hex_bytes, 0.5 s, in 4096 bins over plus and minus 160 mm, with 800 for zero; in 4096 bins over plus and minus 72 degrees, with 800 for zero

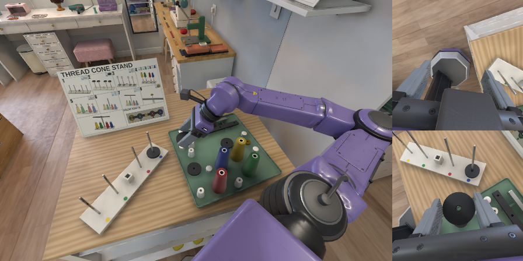R -42 441 377, -61 79 0, 0 0 100, 56. L -459 412 14, 0 100 0, 23 0 97, 94. Base. Camera 640, 0 74 67, 100 0 0

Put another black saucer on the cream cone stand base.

CC5760B056BC7F699081E800800800800800800000800800800
